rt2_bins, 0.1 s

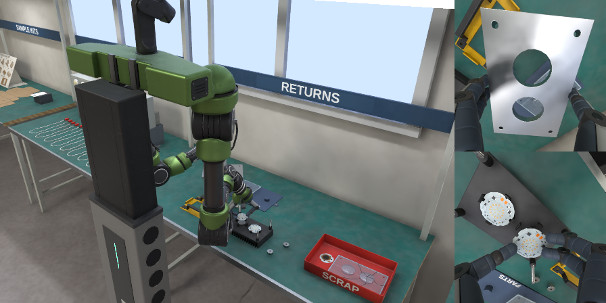R 391 -95 852, 3 2 -100, -73 68 0, 36, tips 0 -27 129, 12 30 131, -12 23 129. L 544 150 932, 0 -1 -100, 77 64 -1, 121, tips 0 69 146, 12 -69 147, -12 -69 147. Base. Camera -676 -916 1862, 68 58 -45, 65 -76 0

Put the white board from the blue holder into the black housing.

0 128 128 126 132 131 128 211 128 128 128 128 128 128 128 128 128 128 128 128 128 128 128 40 128 128 128 128 128 128 128 128 128 128 128 128
